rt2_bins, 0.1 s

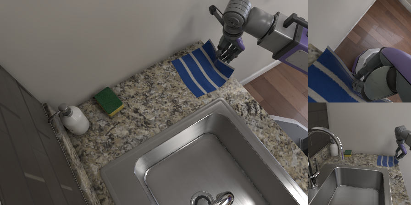R 552 -106 958, 34 32 -89, -64 -61 -46, 0, tips 17 48 121, 21 61 122, 3 51 124, -13 51 120, -28 53 107. Camera 634 484 1709, 13 -42 -90, -97 -23 -4

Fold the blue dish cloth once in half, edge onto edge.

0 128 128 128 128 128 126 255 128 128 128 128 128 128 128 128 128 128 128 128 128 128 128
